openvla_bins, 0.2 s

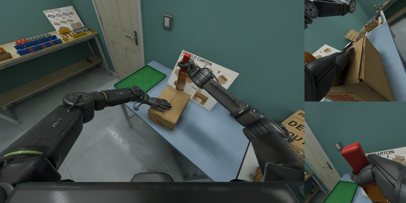R 159 -219 626, -68 -25 69, 63 -67 38, 0, tips 13 37 102, 18 41 105, 5 37 102, -9 46 99, -23 60 91. L 40 60 717, 31 61 73, -94 10 32, 24, tips 47 -87 62, 22 -120 82, 4 -129 85, -15 -121 82, -34 -103 71. Base. Head 0 52. Camera 1530, 0 -61 -79

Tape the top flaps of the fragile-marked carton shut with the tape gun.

123 134 122 137 133 124 0 128 128 128 128 128 128 128 127 127 128 128 128 128 128 128 128 128 128 128 128 128 30 128 128 128 128 127 126 128 129 129 128 128 128 128 128 129 128 128 128 128 128
